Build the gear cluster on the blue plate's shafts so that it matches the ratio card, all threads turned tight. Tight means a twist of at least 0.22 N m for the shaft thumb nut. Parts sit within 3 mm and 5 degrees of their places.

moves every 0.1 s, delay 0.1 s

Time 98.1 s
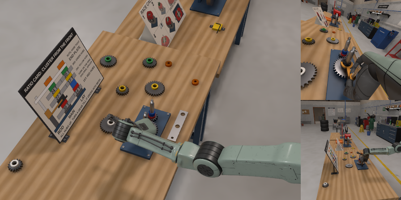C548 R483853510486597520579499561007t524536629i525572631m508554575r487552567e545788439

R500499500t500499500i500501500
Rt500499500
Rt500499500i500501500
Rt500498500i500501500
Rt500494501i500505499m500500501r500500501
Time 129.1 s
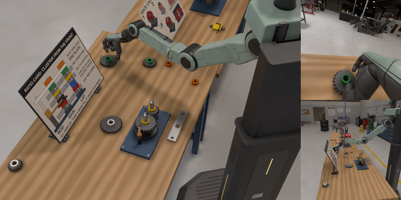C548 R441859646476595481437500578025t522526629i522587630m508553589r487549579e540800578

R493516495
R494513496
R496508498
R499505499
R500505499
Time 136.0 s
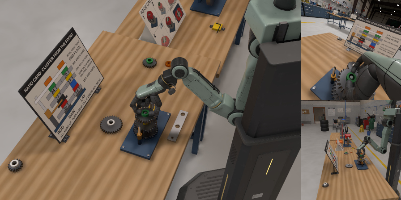C548 R489836526494595469402500520014t525533629i523578632m508554575r486552567e590833528

R500512500t500522489
R501509500
R500505500
R500503501
R500502501
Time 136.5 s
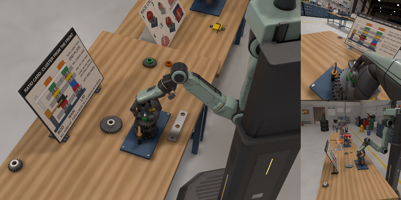C548 R489842526494595470402500520014t523533629i523578632m508554575r486552567e594833527

hold
hold
R500503500t501515494i503484492
Rt500504499i500496499
R500502500500499499500t500499500i500500501
Ri500501500
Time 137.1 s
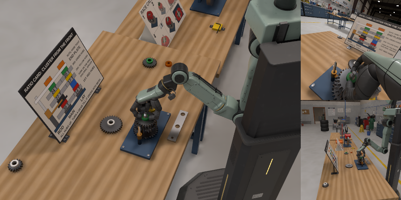C548 R489842526493595470402500520015t523532629i524578631m508554575r486552567e595833526

Rt500499500i500501500
Rt500499500i500501500
Rt499496500i499504500
Rt499495499i499507499m500499505r500498504
Rt499495500m500499507r500497507
Rt499497500i499505500m500500507r500497508
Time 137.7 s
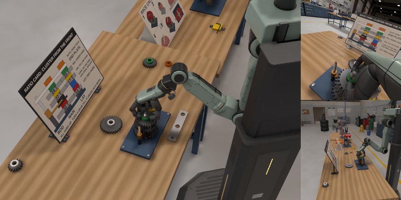C548 R489842526494595470402500519022t523527629i523583631m508553577r486551568e594833527

R500499501i499503500m500500510r500499508
R501494502t500501500i500499500
R501488504t500502499
R501481508r500500501
R501478512t499500500i500501500
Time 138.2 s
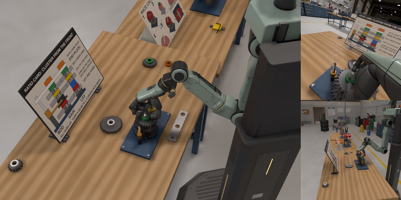C548 R489839527494595470402500519024t522526629i522586630m508553589r486549579e593833527

R502480519t500499500
R502484529
R502488541
R503491549
R503495552
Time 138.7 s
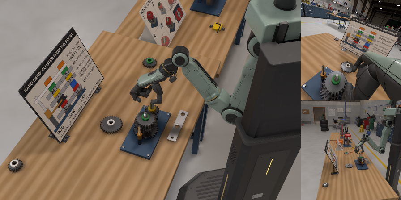C548 R490830541494595470402500519025t522526628i522587630m508553590r486549579e584833532

R503499553
R503501553
R503503552
R502505552
R502507552
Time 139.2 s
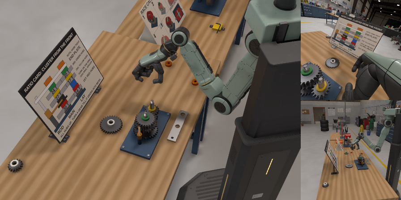C548 R491829570494595469402500519025t522526628i522587630m508553590r486549579e576830543

R503508552
R503509551
R502510551
R502511552
R502513552
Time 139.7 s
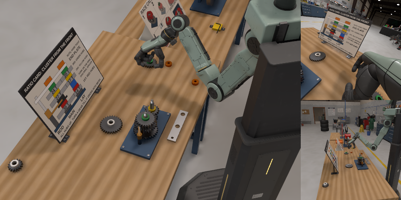C548 R493834600495595469402501519025t522526628i522587630m508553590r486549579e571825558

R502514550
R502515549
R502518549
R502521549
R501522545
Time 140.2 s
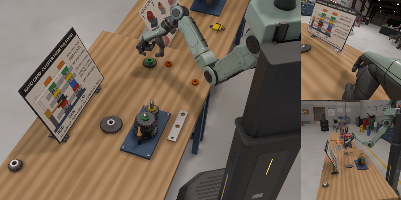C548 R494842628495595469402501519025t522526628i522587630m508553590r486549579e568817575

R501521537
R501519527
R500516517
R499511509
R499505504
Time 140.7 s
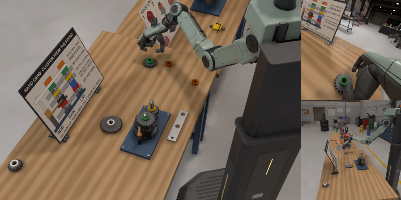C548 R495853646495595469402501519025t522526628i522587630m508553590r486549580e566808587

hold
R500500499
hold
R500501499
R499504498
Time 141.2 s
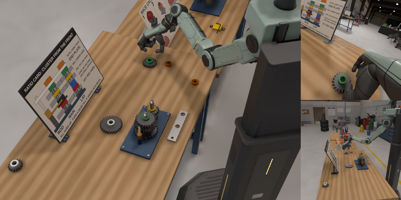C548 R495854647494595470402500519025t522526628i522587630m508553590r486549580e566808587

R499507496500501500500
R498510494
R498513493
R497517491
R497518491
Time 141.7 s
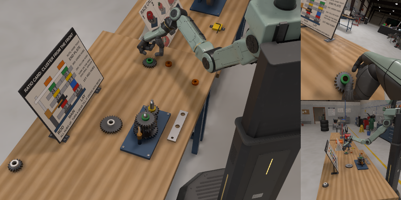C548 R494859645494595470402500520025t522526628i522587630m508553590r486549580e566810584

R497515492501500501500
R498511494
R499507496
R500504498
Rt500500501
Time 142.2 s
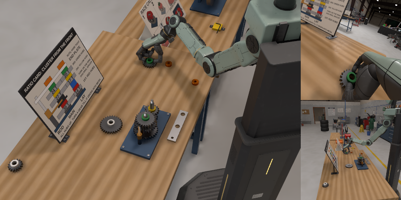C548 R492866641493595471402499520025t522526628i522587630m508553590r486549580e567813581

hold
Rt500502501i500498501
Rt500505501i500496501
Ri500495500
Rt500504500i501495500
Ri501495500
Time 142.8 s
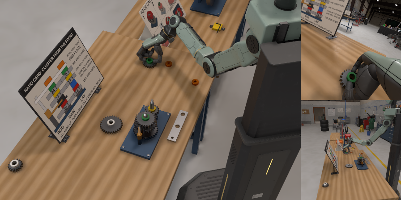C548 R493866641494595471402500520019t523529629i523582630m508553590r486549580e567813581

Ri500500501
Rt499502500i499501500
Rt500504499i501494498m500500499r500500499
Rt501512496i503486494m500500496r500500497
Rt502520492i504479490r500500496
Ri504479489m500500496
Rt502522491i504477489m500500496r500500497
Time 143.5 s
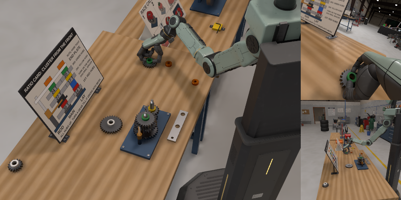C548 R492866641494595471402500520015t523532628i524579630m508553586r487549577e567813581

Rt501522491m500500496r500500497
Rm500500496r500500497
Rm500500496r500501497
R500501500
R500498500t502521491m500500497r500501497
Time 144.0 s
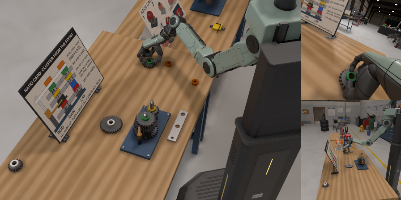C548 R492866641494595471402500520013t523533628i530579631m508553580r487549572e567813581

R500494500
R500489499i497477487m500501498r500501497
R500485497
R500483493
R500481487t504521490i500477486m500500499r500501499
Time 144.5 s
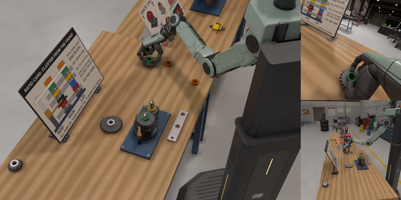C548 R492863640494595471402500520014t522533629i528579632m508554576r486551568e567813580

R501478475
R501474464
R501473457
R501473454499501500500
R502475453t506521490i495477486
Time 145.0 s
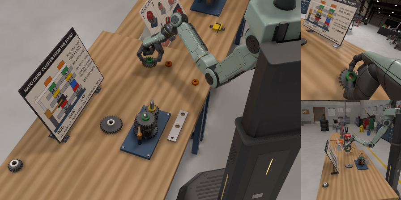C548 R493850625493596471402499520013t522534629i533578631m508554576r486552567e570820569

R502477453
R502478452
R501478451i504479488
R501479451
R501480451
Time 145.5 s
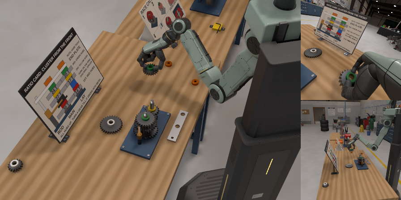C548 R494838598493596471402499521014t528533630i523578631m508554576r486552567e574827554

R501482450
R501483450499500500500
R501484449
R501485449
R501489449499500500500
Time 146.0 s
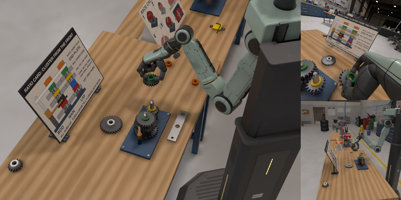C548 R495828571493596471402499522014t528533629i523578631m508554576r486552567e579831542

R501492450t499522489
R501497458
R501501470499500500500
R501503483
R500502492
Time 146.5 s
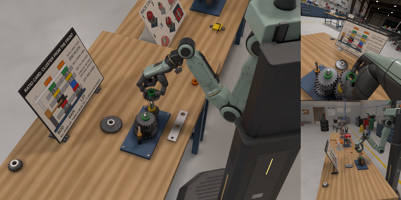C548 R495826548493595471402499522014t527533629i523578631m508554576r486552567e585833532

R500501497
hold
hold
hold
hold
Rt499522489i505478488
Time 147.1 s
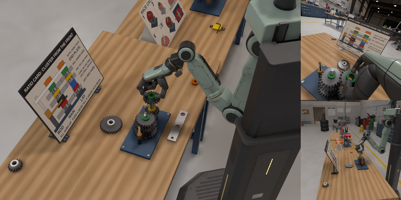C548 R495827544493595470402500522014t527533629i523578631m508554576r486552567e586833531

hold
R501498501
hold
hold
Rt508520491i490480487
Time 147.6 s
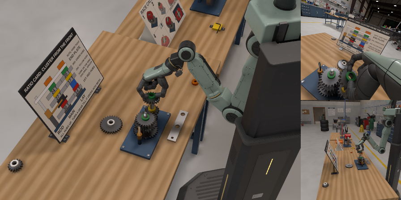C548 R496827544493595470402500522011t519535628i538576631m508554576r486552567e586833531

R500499500500501500500i490479486
R501502500499504500500
R502506500499507500500t509519491i494477485
R502510500500506500500t505520489i505478487
R501512500
